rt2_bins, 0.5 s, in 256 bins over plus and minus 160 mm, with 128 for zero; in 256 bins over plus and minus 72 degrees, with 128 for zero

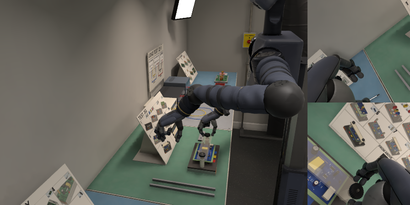R 314 -102 104, 0 -1 -100, 99 15 0, 36, tips 15 22 124, 24 72 125, 6 73 126, -10 41 62, -22 39 56. L 409 358 312, 0 0 -100, -100 0 0, 40, tips 15 -19 124, 24 -74 125, 6 -75 125, -10 -40 66, -21 -39 60. Base. Camera 170 1248 822, 30 -88 -36, -95 -30 -5

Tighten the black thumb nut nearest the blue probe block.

0 127 127 128 128 128 228 159 128 128 128 128 128 128 128 128 128 128 128 130 128 128 129 128 128 128 128 128 128 148 128 128 128 128 128 128 128 128 128 128 128 128 128 128 128 128 128 128
